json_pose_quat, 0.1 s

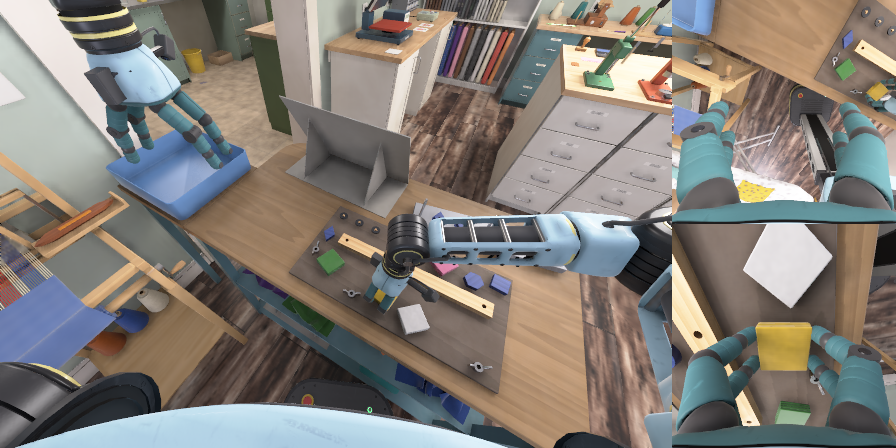R 357 -85 38, 1 0 -100, -83 56 -1, 51, tips 18 -33 131, 19 34 131, -19 33 131, -19 -34 131. L 414 285 362, 0 0 -100, 0 -100 0, 112, tips 19 66 131, 19 -66 131, -19 -66 131, -19 66 131. Base. Camera 129 9 574, 62 7 -78, 11 -99 0
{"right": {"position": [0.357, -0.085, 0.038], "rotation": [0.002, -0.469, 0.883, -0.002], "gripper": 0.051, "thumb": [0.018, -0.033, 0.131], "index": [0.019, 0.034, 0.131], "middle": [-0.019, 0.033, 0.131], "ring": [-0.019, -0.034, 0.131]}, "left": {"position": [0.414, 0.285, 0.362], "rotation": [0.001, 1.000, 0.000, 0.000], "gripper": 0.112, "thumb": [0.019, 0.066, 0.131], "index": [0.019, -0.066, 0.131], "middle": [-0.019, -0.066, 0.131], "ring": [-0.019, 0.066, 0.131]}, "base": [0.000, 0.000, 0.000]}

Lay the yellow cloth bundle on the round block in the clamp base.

{"right": {"position": [0.378, -0.130, 0.055], "rotation": [-0.002, -0.480, 0.877, 0.000], "gripper": 0.036, "thumb": [0.018, -0.025, 0.130], "index": [0.019, 0.020, 0.128], "middle": [-0.019, 0.018, 0.128], "ring": [-0.019, -0.020, 0.129]}, "left": {"rotation": [0.000, 1.000, 0.000, 0.001]}}
